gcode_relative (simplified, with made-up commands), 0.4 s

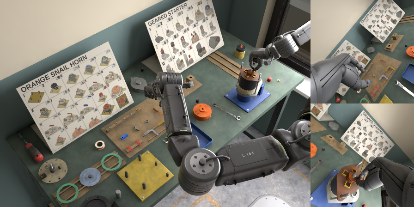R 470 -160 182, 2 -1 -100, 100 -8 2, 0, tips 13 30 104, 13 48 105, 6 38 53, -9 36 47, -18 35 42. L 533 324 272, 0 0 -100, -97 26 0, 14, tips 13 -21 104, 13 -58 106, 5 -37 62, -8 -34 55, -18 -33 49. Base. Camera -83 862 1164, 51 -43 -74, -66 -76 -1

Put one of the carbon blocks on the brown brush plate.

T1 G91 G1 X-0.4 Y0.3 Z-4.7 A0.0 B-0.4 C0.0 S0.0
T2 G91 G1 X0.0 Y0.0 Z0.0 A0.0 B0.0 C0.0 S14.3
